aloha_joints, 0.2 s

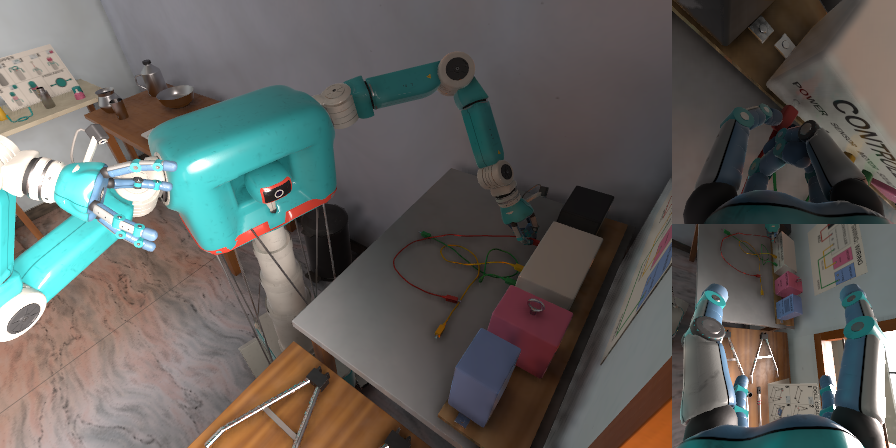R joints 51 69 18 120 -62 91 -92, 339 -261 501, 38 76 -53, 92 -37 12, 126, tips 0 -73 123, 72 0 123, 0 72 123, -72 0 123. L joints 85 81 -128 92 36 -19 -85, 524 556 56, 60 16 -79, 76 21 62, 0, tips 0 -16 98, 12 0 120, 0 15 75, -10 0 120. Torso joints 456. Base. Camera 884 -272 834, -65 38 -65, 57 81 -10
[1.490, 1.414, -2.228, 1.607, 0.626, -0.336, -1.478, 0.00, 0.000, -0.016, 0.098, 0.012, 0.000, 0.120, 0.000, 0.015, 0.075, -0.010, 0.000, 0.120, 0.885, 1.208, 0.313, 2.101, -1.078, 1.582, -1.608, 1.00, 0.000, -0.073, 0.123, 0.072, 0.000, 0.123, 0.000, 0.072, 0.123, -0.072, 0.000, 0.123, 0.456, 0.000, 0.000, 0.000]

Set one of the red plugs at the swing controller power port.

[1.489, 1.388, -2.228, 1.562, 0.683, -0.318, -1.521, 0.00, 0.000, -0.024, 0.085, -0.005, 0.000, 0.110, 0.000, 0.017, 0.079, 0.005, 0.000, 0.110, 0.885, 1.206, 0.309, 2.098, -1.081, 1.581, -1.610, 1.00, 0.000, -0.073, 0.123, 0.072, 0.000, 0.123, 0.000, 0.072, 0.123, -0.072, 0.000, 0.123, 0.456, 0.000, 0.000, 0.000]
